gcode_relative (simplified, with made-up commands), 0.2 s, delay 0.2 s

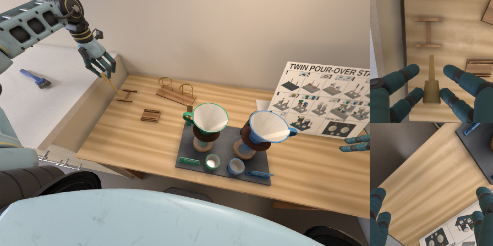R 301 -440 1021, 0 0 -100, 63 78 0, 112, tips 19 -66 131, 19 66 132, -19 66 132, -19 -66 131. L 527 446 991, 4 0 -100, 4 -100 0, 30, tips 18 23 131, 19 -23 132, -19 -18 132, -19 19 132. Base. Head 12 57. Camera 120 14 1341, 53 11 -84, 20 -98 0

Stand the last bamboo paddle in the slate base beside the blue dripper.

T1 G91 G1 X0.0 Y0.0 Z0.0 A0.0 B0.0 C0.0 S111.2
